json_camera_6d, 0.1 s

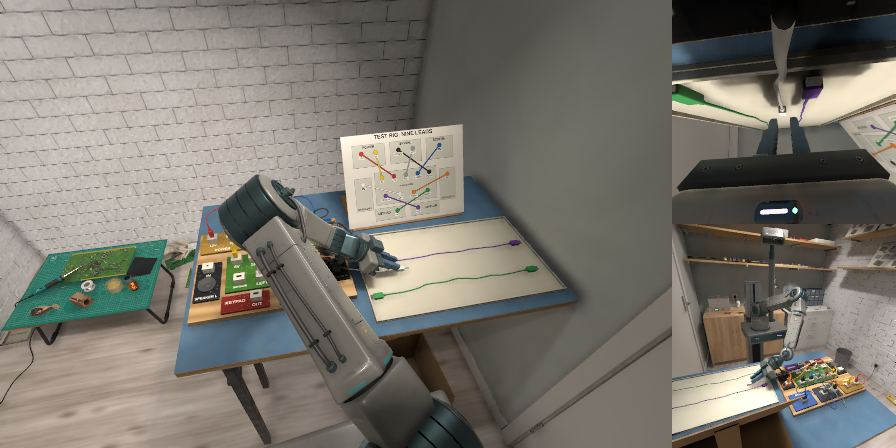R 166 113 924, 81 33 48, -16 -67 73, 17. Base. Head -16 43. Camera 1551, 0 -73 -68
{"arm": {"position": [0.166, 0.113, 0.924], "rotation": [-0.559, 0.668, 0.491, -0.157, -0.667, 0.728], "gripper": 0.017}, "base": [0.000, 0.000, 0.000], "head": [-0.281, 0.747]}

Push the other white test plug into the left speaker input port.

{"arm": {"position": [0.166, 0.114, 0.926], "rotation": [-0.561, 0.667, 0.491, -0.157, -0.667, 0.728], "gripper": 0.017}, "base": [0.000, 0.000, 0.000], "head": [-0.281, 0.747]}
